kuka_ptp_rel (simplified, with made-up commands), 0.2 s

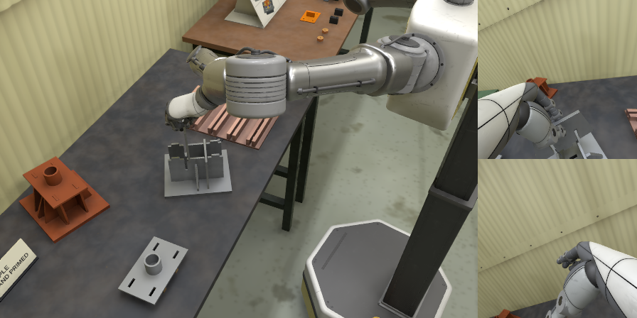R joints 55 30 -3 105 -124 76 -110, 655 -31 503, 13 88 -46, 99 -10 10, 104, tips 9 -10 133, 25 112 135, 7 113 135, -11 113 131. L joints 92 92 -108 119 -133 52 -66, 567 415 198, 22 -19 -95, -75 -66 -4, 0, tips 17 -41 134, 24 -58 136, 7 -56 135, -11 -40 63. Torso joints 811. Camera -120 1122 1037, 41 -58 -71, -82 -58 0

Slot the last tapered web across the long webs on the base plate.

R: PTP_REL {A1 -0.01, A2 0.02, A3 0.02, A4 0.07, A5 0.01, A6 0.03, A7 0.04}
L: PTP_REL {A1 -1.21, A2 -0.10, A3 -0.14, A4 -0.49, A5 -1.29, A6 -0.94, A7 0.65}
